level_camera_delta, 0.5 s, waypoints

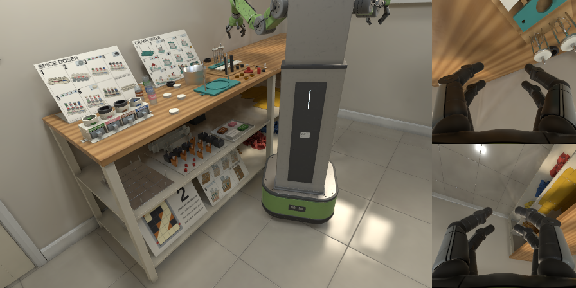R 944 254 1662, 8 97 24, -95 0 30, 38, tips 19 -27 147, 18 27 146, -18 27 147, -18 -26 147. L 113 282 1885, -3 82 57, -100 0 -6, 70, tips 18 43 147, 18 -43 147, -18 -43 147, -18 43 147. Base. Camera 1333, -5 53 85, 100 9 0

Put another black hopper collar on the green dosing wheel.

R499598500500500500501t500500500i500500500m500500500r500500500 L499598500500500500501t500500500i500500500m500500500r500500500 B500500500
